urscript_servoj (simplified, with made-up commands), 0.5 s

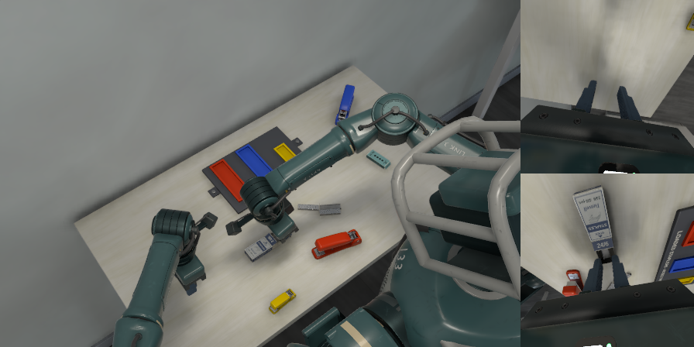R joints 97 -11 -110 73 -80 89 -8, 411 67 31, 0 -30 -95, 100 0 0, 18. L joints 117 64 -123 112 -84 79 -47, 414 320 81, -1 3 -100, -100 1 1, 39. Torso joints 257. Base. Camera -68 467 1124, 47 -34 -81, -59 -81 -1
right: servoj([1.6886, -0.1969, -1.9238, 1.2825, -1.3886, 1.5544, -0.1416])
right: rq_move(213)
left: servoj([2.0437, 1.1183, -2.1552, 1.9528, -1.4598, 1.3847, -0.8129])
left: rq_move(165)
set_torso([0.257])
set_base([0.000, 0.000, 0.0000])

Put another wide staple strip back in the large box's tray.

right: servoj([1.7501, -0.0102, -1.9220, 1.5234, -1.3809, 1.4756, 0.0184])
left: servoj([2.0419, 1.1169, -2.1558, 1.9524, -1.4608, 1.3829, -0.8119])
